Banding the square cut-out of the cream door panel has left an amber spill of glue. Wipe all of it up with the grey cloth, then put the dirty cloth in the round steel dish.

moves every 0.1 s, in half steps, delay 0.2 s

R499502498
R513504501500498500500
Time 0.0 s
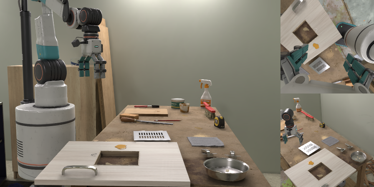C507 R445520575500600500438500579120e368417655

R530508504498492501500
R552512508496486499500
R568514514493482498500
R579516516493476498500
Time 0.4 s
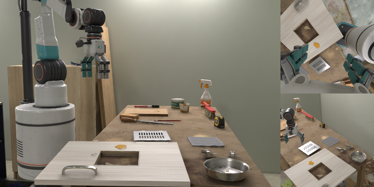C507 R448520575500600499436501577120e369416653

R588520517491468498500
R588522519491466498500
R584520518489466499500
R580520517489464497500
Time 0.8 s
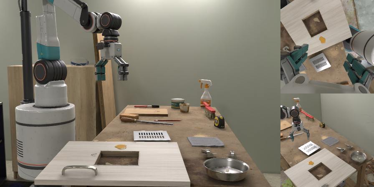C507 R466524580501600493423505564120e375415645

R573520517491464496497
R571520516491466496500
R568520514489466497493
R566520515489466497500
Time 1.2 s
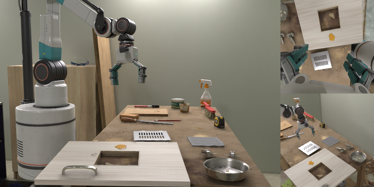C507 R485528585505599485408511537118e385415639

R564522513491466498496
R564522513491466498500
R562522514489466497496
R560522515489466497500
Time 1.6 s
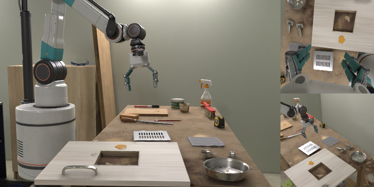C507 R500533588511597479401514510108e395416635

R562522514491466498497
R562524514491466498500
R562524514489464497496
R560524515489464497500
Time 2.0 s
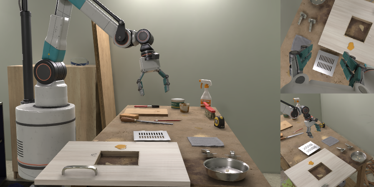C507 R515537592518595475403514483101e405418633

R561526516489466499496
R562528514489466499500
R562530516491466496495
R562532516491466496500
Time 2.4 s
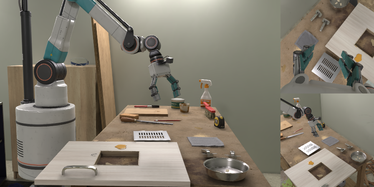C507 R529543596527592472411512456092e416421633

R564536515489466499496
R568538514489466499500
R569542516491466498494
R571548516491466496500
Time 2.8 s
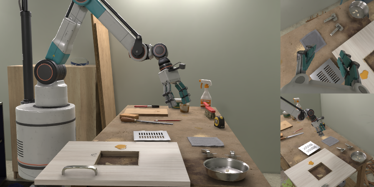C507 R544550599535590473426509433082e428426632

R575554517489466497500
R573564517489468499500
R570572514491470498500
R558572509496480499500
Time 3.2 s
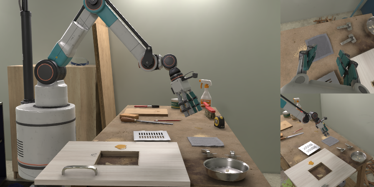C507 R558560602542587475444504418076e442435631

R543568505498490499500
R527558501
R514548498
R506530498
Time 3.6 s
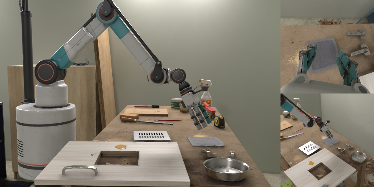C507 R572575605546586478457500410076e457448630

hold
R498500501
hold
hold
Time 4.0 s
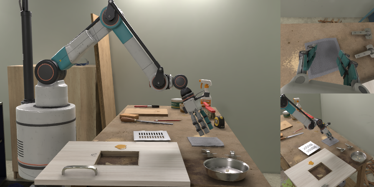C507 R574582605546586478458500409076e461453629

R502510501
R508522506
R510530508
R508528506
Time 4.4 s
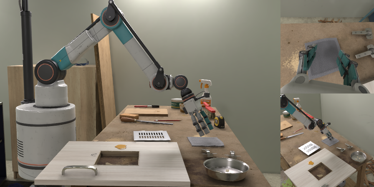C507 R575584605546586478457500409076e462454629

R503520503
R498508501
hold
hold
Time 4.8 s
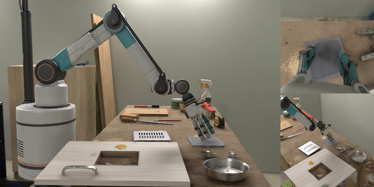C507 R577589606546586478457500409076e465458630

hold
hold
hold
hold
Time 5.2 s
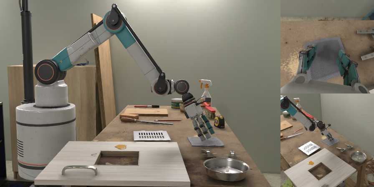C507 R576589606546586478457500409076e465458630

hold
R496502499
R496506501502498499500
R498510501
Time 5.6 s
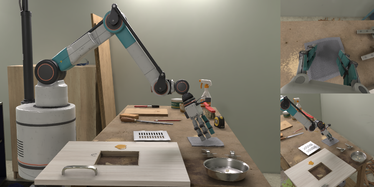C507 R576589606546586478457500409076e465458630

R498512499
R498512499
R500510500
R500510500
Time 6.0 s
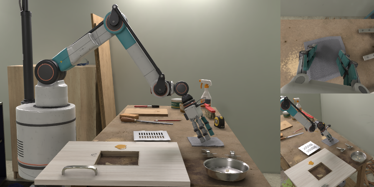C507 R576591606547586479458501409076e466459629

R498512501500500500497
R500500500500500500508
hold
R499504498
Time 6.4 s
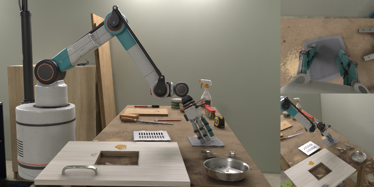C507 R576592606547586479458500409073e467460629

hold
hold
hold
R498502501500500500490
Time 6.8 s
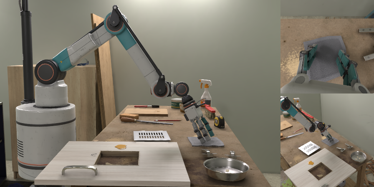C507 R576592606547586479458500409074e467460629

R496504501500500500490
R494502502500500500490
R494500502500500500490
R496502501500500500490
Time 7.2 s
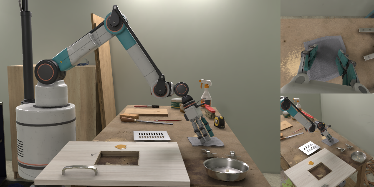C507 R576591606547586479458500409065e467460629

R496502501500500500490
R496502501500500500490
R496502501500500500490
R494502502500500500490
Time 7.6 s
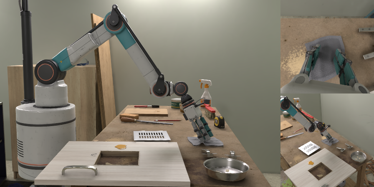C507 R575591607546586479458500409054e466459630

R494504502500500500490
R496506501500500500490
R496506501500500500490
R494506502500500500490
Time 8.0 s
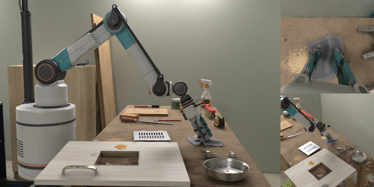C507 R574591607547586479458500409045e466459630

R494506500500500500490
R496506499502500499490
R498506501502500499490
R500506500500500500490
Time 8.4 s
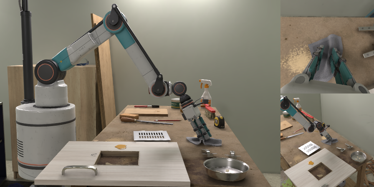C507 R574591607547586479458500409024e466458630

R500506500500500500490
R500506500500500500490
R498506499500500500493
R498506499500500500493
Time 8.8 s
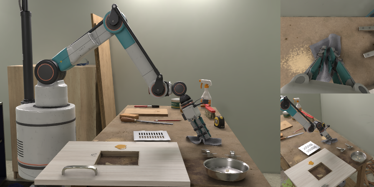C507 R574591607547586479458500409014e466458630

R498504499500500500493
hold
hold
hold
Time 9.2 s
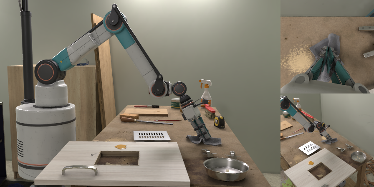C507 R574591607547586479458500409007e466458630

R499490498
R498474499
R495454497
R491438496
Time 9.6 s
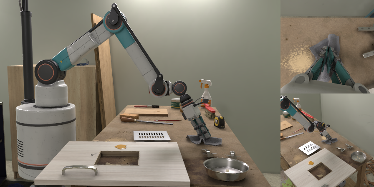C507 R574590607547586479458500409007e465458630

R475428492502506501500
R459422486507514502500
R440430477509518504500
R423444469510522506500
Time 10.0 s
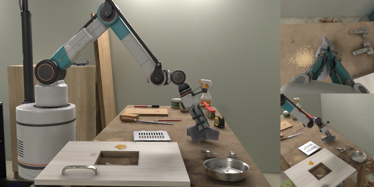C507 R570575606545587479455501411007e458449630

R411460464512526507500
R406472466514528506500
R405480464514530506500
R405486464515532508500
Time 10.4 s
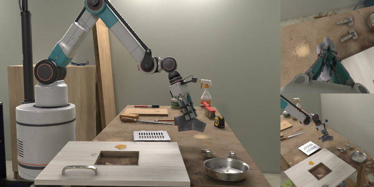C507 R553564599537590479440507420007e444436629

R407492463515532508500
R409494465515532508500
R407498465515532508500
R407500465515532510500
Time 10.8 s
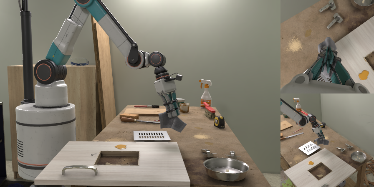C507 R532560592528594482423511437007e432429626

R407502463515532510500
R405504464515532508500
R403508463515532508500
R403510463515532508500
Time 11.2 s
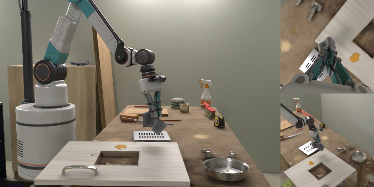C507 R512560584518598488410512459007e423425624

R403514463513528509500
R404520462513526509500
R404528462510524508500
R409538465508520506500
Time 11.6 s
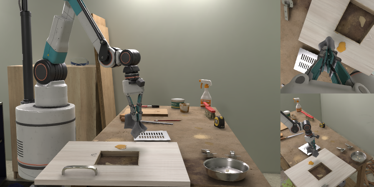C507 R490562577511599495402510481007e415422621

R427558470505512505500
R448574477
R471576485
R488568493
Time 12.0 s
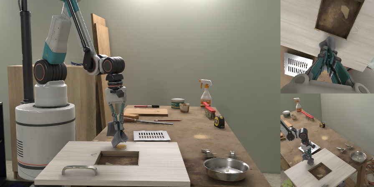C507 R473572570508600500401508494007e414423614

R495554497
R498538499
R499520498
hold
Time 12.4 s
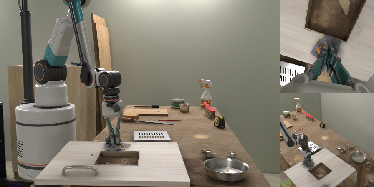C507 R470585569507600500400507493007e424431604

hold
hold
hold
hold
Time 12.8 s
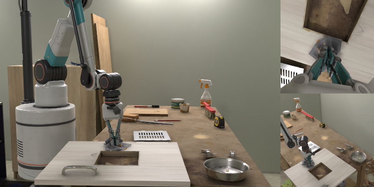C507 R470586569507600500400507493007e426433602

hold
hold
R498502499
hold
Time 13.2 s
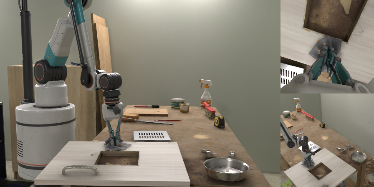C507 R470586569507600500400507493007e426433602

hold
hold
hold
hold
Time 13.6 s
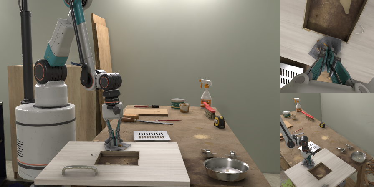C507 R470586569507600500400507493007e426433602

hold
hold
hold
hold
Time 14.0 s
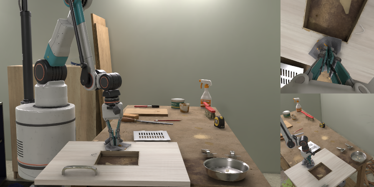C507 R470586569507600500400507493007e426433602

hold
hold
hold
hold
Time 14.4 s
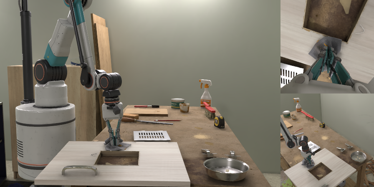C507 R470586569507600500400507493007e426433602

hold
hold
hold
hold
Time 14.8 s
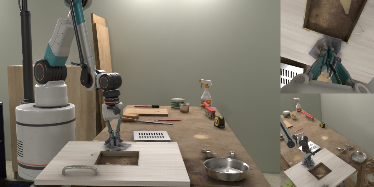C507 R470586569507600500400507493007e426433602

hold
hold
hold
hold
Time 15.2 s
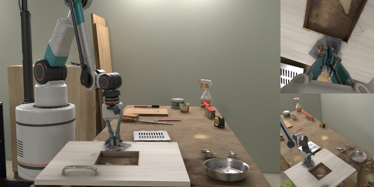C507 R470586569507600500400507493007e426433602

hold
hold
hold
hold
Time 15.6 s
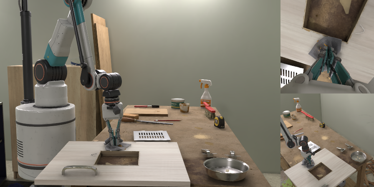C507 R470586569507600500400507493007e426433602

R495504497
R491504498
R494504500
R498506501
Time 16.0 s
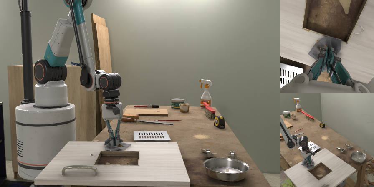C507 R470587569507600500400507493007e426433602

R501506498
R503506495
R502504493
R502504491
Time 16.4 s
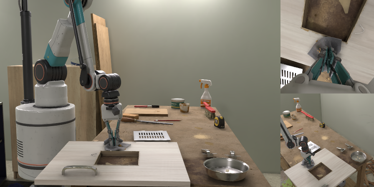C507 R469587569507600500400507493007e426433602

hold
R501504498
R502504501
R502506506
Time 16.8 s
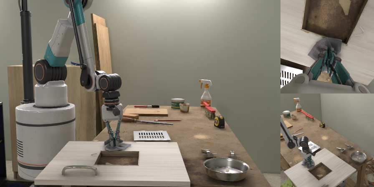C507 R470587567507600500400507493007e426433601

R503504510
R503504510
hold
R502504499
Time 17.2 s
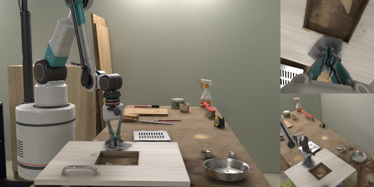C507 R471588569507600500400507493007e427433602

R503504495
R502506491
R501506489
R501504489
